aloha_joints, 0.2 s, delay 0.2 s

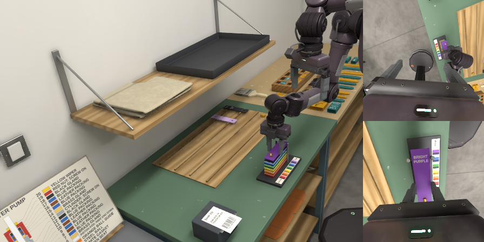R joints 11 5 -16 95 31 -106 141, 490 -184 113, 0 0 -100, -42 91 0, 39. L joints 131 2 -116 75 -78 45 158, 512 -5 445, 0 0 -100, 0 -100 0, 110. Torso joints 865. Base. Camera 1275 714 909, -35 -81 -47, -88 45 -13
[2.283, 0.028, -2.031, 1.312, -1.368, 0.792, 2.765, 1.00, 0.191, 0.090, -0.286, 1.651, 0.533, -1.844, 2.459, 0.35, 0.865, 0.000, 0.000, 0.000]

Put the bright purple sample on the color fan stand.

[2.283, 0.028, -2.031, 1.312, -1.368, 0.792, 2.765, 1.00, 0.185, 0.083, -0.280, 1.638, 0.534, -1.825, 2.451, 0.27, 0.865, 0.000, 0.000, 0.000]
